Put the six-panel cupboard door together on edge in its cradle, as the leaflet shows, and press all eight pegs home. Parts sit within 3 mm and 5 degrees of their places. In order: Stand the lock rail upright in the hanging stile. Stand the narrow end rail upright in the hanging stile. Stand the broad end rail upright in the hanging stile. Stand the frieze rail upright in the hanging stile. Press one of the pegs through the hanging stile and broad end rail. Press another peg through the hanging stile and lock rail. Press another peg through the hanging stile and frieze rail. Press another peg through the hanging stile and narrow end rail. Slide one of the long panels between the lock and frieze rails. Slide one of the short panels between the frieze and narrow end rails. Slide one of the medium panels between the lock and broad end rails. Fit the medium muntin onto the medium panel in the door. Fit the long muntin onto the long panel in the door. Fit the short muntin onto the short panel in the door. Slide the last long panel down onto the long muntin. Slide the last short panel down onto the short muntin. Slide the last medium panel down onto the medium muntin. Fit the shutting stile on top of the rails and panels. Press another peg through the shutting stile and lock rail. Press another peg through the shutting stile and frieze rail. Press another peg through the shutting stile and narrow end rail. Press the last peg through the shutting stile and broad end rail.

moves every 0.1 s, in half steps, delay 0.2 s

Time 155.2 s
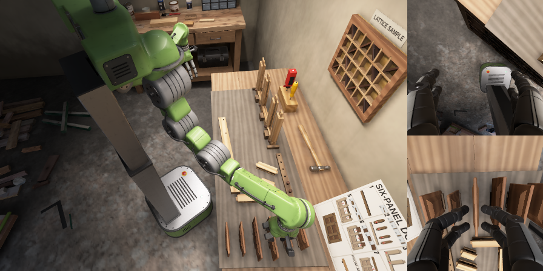C551 R548711295499600500400499499021t519482647i518519647m482519647r482482647e492654347 L456688532500600500558500419126t518574647i518426647m482426647r482574647e412646472

hold
R496512500
R496526500
R496534500
R496536500499500498500
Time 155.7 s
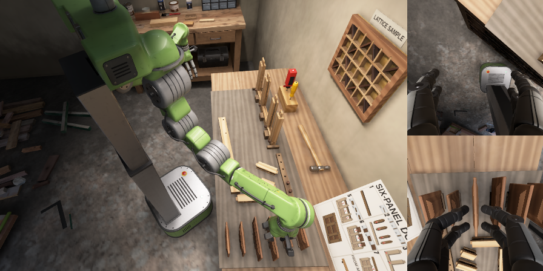C551 R548712295499600500400499499021t519482647i518519647m482519647r482482647e492654347 L456688532500600500558500419126t518574647i518426647m482426647r482574647e412646472

R496530500
R497520499
R498508501
hold
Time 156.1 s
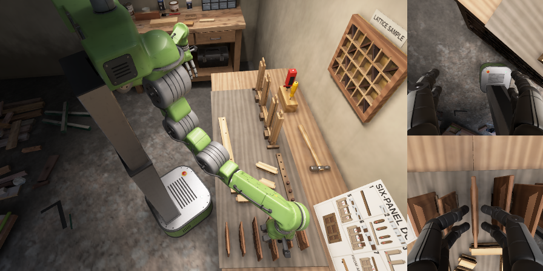C551 R547719295499600500400499499021t519482647i518519647m482519647r482482647e491657347 L456688532500600500558500419126t518574647i518426647m482426647r482574647e412646472

hold
Rt500503500i500497500m500497500r500503500
Rt500505500i500495500m500495500r500505500
Rt500505500i500495500m500495500r500505500
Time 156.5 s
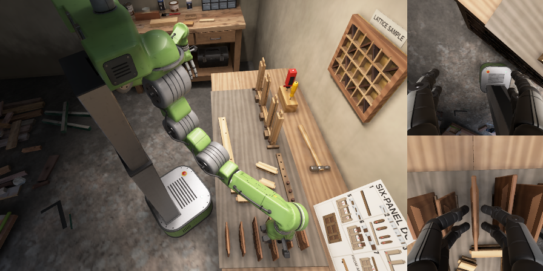C551 R547721295500600500400500499021t519482647i518519647m482519647r482482647e491657348 L456688532500600500558500419126t518574647i518426647m482426647r482574647e412646472

Rt500505500i500495500m500495500r500505500
Rt500505500i500495500m500495500r500505500
Rt500505500i500495500m500495500r500505500
Rt500505500i500495500m500494500r500506500
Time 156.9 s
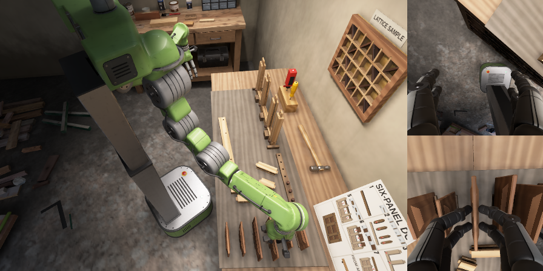C551 R547721295500600500400500499009t519488647i518513647m482513647r482487647e491657348 L456688532500600500558500419126t518574647i518426647m482426647r482574647e412646472

Rt500500499i500499500m500499500r500503500
Rt500504498i500493497m500493497r500506497
Rt500508496i500487494m500487494r500511494
Rt500511495i500484492m500484492r500515492
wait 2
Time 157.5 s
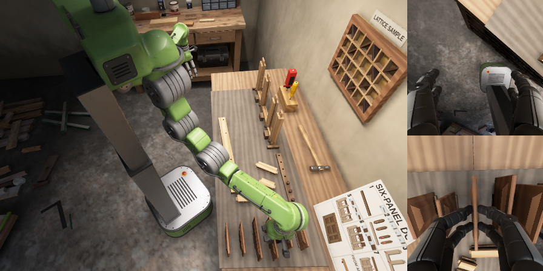C551 R547721295500600500400500499003t519491646i518510647m482510647r482491646e491657348 L456688532500600500558500419126t518574647i518426647m482426647r482574647e412646472

R497490499
R497480499
R498458501
R499438506
R498424520502500499500
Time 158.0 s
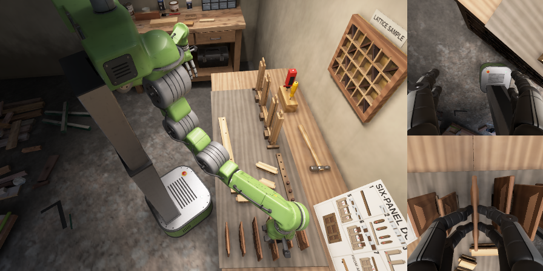C551 R547718295500600500400500499002t519491646i518510646m482510646r482491646e491657348 L456688532500600500558500419126t518574647i518426647m482426647r482574647e412646472

R500420542
R505434572504500495500
R511450600508500490500
R510462614511500488500
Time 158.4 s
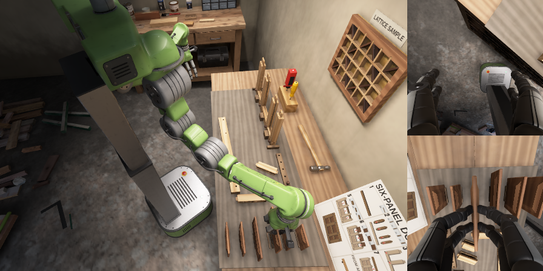C551 R548702301502600500400502499002t519491646i518510646m482510646r482491646e490653350 L456688532500600500558500419126t518574647i518426647m482426647r482574647e412646472

R512468620512500485500
R513472622512502485500
R513470622511502488500
R511470623511500491500
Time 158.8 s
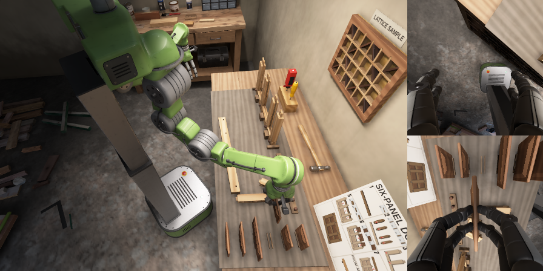C551 R551695323510599505401510500002t519491646i518510646m482510646r482491646e483655361 L456688532500600500558500419126t518574647i518426647m482426647r482574647e412646472

R511470623509500492500
R513468622507500493500
R513466622506500494500
R513466622505500497500
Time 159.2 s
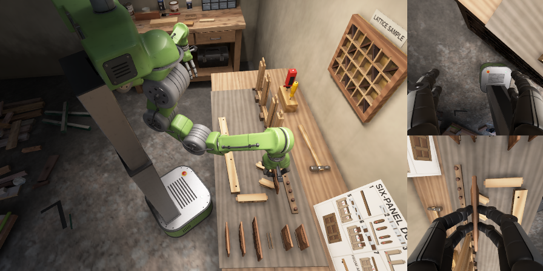C551 R555688353519598511402519502002t519491646i518510646m482510646r482491646e477658370 L456688532500600500558500419126t518574647i518426647m482426647r482574647e412646472

R513464622505498497500
R512462620503498498500
R512460620501500502500
R513458619499500503500
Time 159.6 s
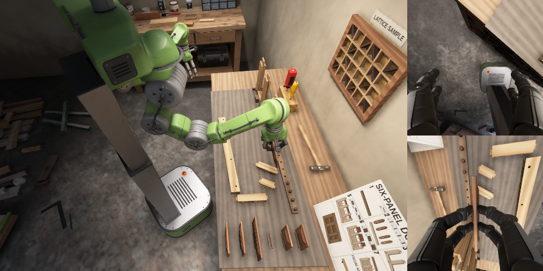C551 R558681379521597513402521502002t519491646i518510646m482510646r482491646e477658375 L456688532500600500558500419126t518574647i518426647m482426647r482574647e412646472

R514456621499498503500
R513456619499498506500
R512456617496498509500
R515454618495498510500
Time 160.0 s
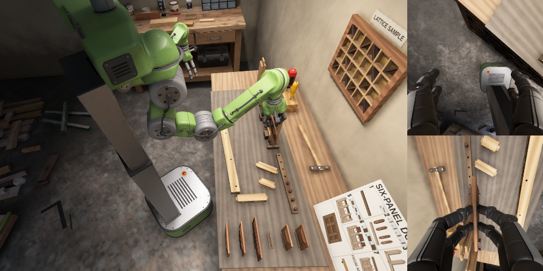C551 R561672406519598512402519501002t519491646i518510646m482510646r482491646e484652382 L456688532500600500558500419126t518574647i518426647m482426647r482574647e412646472

R516452615494498509500
R516452615494500509500
R517454617493498511500
R518454616493498511500
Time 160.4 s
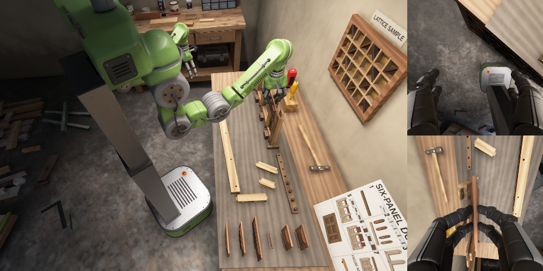C551 R564664428512599507401512499002t519491646i518510646m482510646r482491646e496639395 L456688532500600500558500419126t518574647i518426647m482426647r482574647e412646472

R520456615495498510500
R526464609497500507500
R530474597499500503500
R526488568
